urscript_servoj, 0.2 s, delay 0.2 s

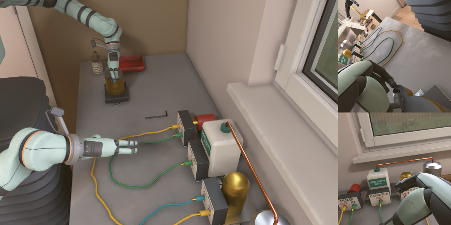R joints -13 39 1 138 50 -59 87, 382 -240 245, 36 70 -61, 89 -45 2, 81, tips 13 -10 103, 18 89 104, 3 90 105. L joints 36 68 -55 98 122 -61 -52, 391 267 111, -1 2 -100, -5 100 2, 5, tips 14 -27 90, 15 -52 92, 6 -36 62. Torso joints 309. Base. Camera 404 -759 751, 16 76 -63, 98 -20 1
servoj([-0.2355, 0.6771, 0.0184, 2.4071, 0.8731, -1.0310, 1.5265]) # right
rq_move(0) # right
set_thumb([0.013, -0.010, 0.103]) # right
set_index([0.018, 0.089, 0.104]) # right
set_middle([0.003, 0.090, 0.105]) # right
servoj([0.6220, 1.1933, -0.9597, 1.7100, 2.1226, -1.0615, -0.9149]) # left
rq_move(239) # left
set_thumb([0.014, -0.027, 0.090]) # left
set_index([0.015, -0.052, 0.092]) # left
set_middle([0.006, -0.036, 0.062]) # left
set_torso([0.309])
set_base([0.000, 0.000, 0.0000])

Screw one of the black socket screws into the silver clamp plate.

servoj([-0.2341, 0.6758, 0.0166, 2.4051, 0.8714, -1.0315, 1.5264]) # right
servoj([0.4282, 1.2741, -0.8840, 1.9937, 1.2077, -0.6944, 0.2838]) # left
rq_move(238) # left
set_thumb([0.013, -0.027, 0.090]) # left
set_middle([0.006, -0.036, 0.061]) # left
set_base([0.000, 0.000, 0.0002])
